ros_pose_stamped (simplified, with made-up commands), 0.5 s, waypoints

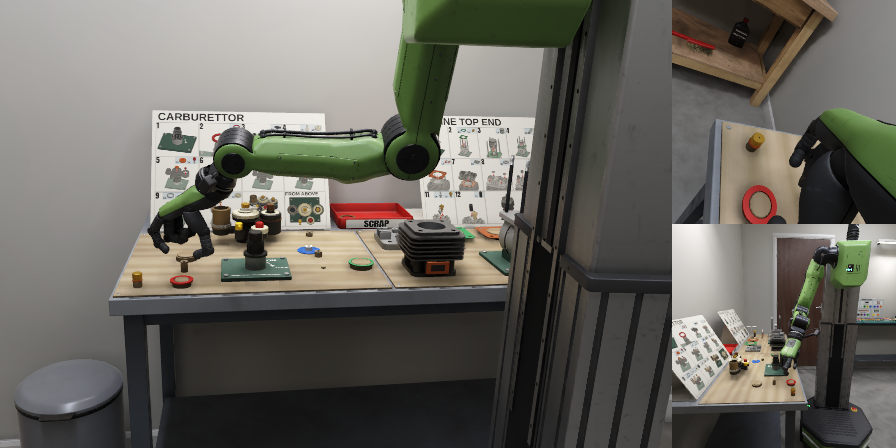R 467 -311 54, 0 -3 -100, 92 -39 1, 33, tips 15 14 109, 15 80 110, 6 44 74, -10 40 66. Base. Camera 220 719 414, -2 -96 -27, -100 1 4
pose: {position: {x: 0.4667, y: -0.3113, z: 0.0540}, orientation: {x: 0.833, y: 0.554, z: -0.007, w: 0.012}}
gripper: {position: 0.0335}
thumb: {thumb_x: 0.0150, thumb_y: 0.0135, thumb_z: 0.1090}
index: {index_x: 0.0153, index_y: 0.0803, index_z: 0.1103}
middle: {middle_x: 0.0062, middle_y: 0.0437, middle_z: 0.0743}
ring: {ring_x: -0.0100, ring_y: 0.0404, ring_z: 0.0658}
base: {forward: 0.0000, left: 0.0000, turn_left: 0.000}

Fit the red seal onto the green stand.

pose: {position: {x: 0.4676, y: -0.3120, z: 0.0043}, orientation: {x: 0.833, y: 0.554, z: 0.000, w: 0.003}}
gripper: {position: 0.0333}
thumb: {thumb_x: 0.0149, thumb_y: 0.0133, thumb_z: 0.1090}
middle: {middle_x: 0.0063, middle_y: 0.0437, middle_z: 0.0744}
ring: {ring_x: -0.0099, ring_y: 0.0403, ring_z: 0.0655}
